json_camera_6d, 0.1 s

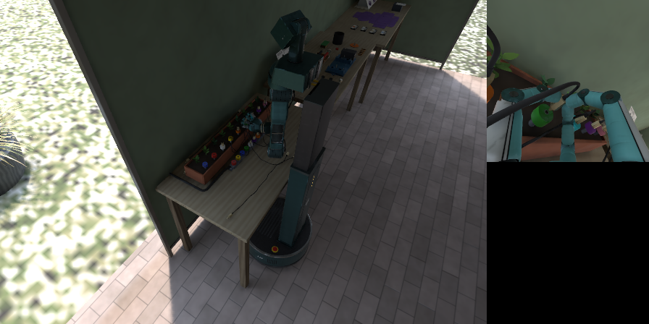R 15 -305 1896, -58 -59 56, 77 -63 14, 6, tips 0 -20 138, 5 3 135, -8 4 135. Base. Camera 2154, -1 -68 -73
{"arm": {"position": [0.015, -0.305, 1.896], "rotation": [-0.269, -0.515, -0.814, 0.767, -0.626, 0.143], "gripper": 0.006, "thumb": [0.000, -0.020, 0.138], "index": [0.005, 0.003, 0.135], "middle": [-0.008, 0.004, 0.135]}, "base": [0.000, 0.000, 0.000]}

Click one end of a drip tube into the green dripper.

{"arm": {"position": [0.015, -0.301, 1.903], "rotation": [-0.266, -0.515, -0.815, 0.768, -0.624, 0.144], "gripper": 0.012, "thumb": [0.000, 0.009, 0.117], "index": [-0.015, -0.009, 0.109], "middle": [0.015, -0.008, 0.109]}, "base": [0.000, 0.000, 0.001]}
